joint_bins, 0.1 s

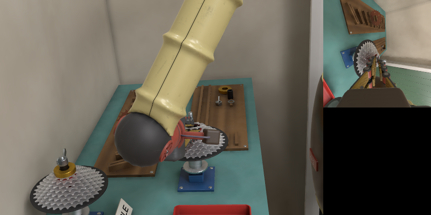R joints -32 19 65 57 -39 93 64, 478 76 147, -20 -88 -44, -9 -43 90, 8. Torso joints 251. Base. Camera 446 867 577, 9 -90 -43, -99 -4 -12

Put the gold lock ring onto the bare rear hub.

130 118 130 133 132 118 125 17 128 128 128 128
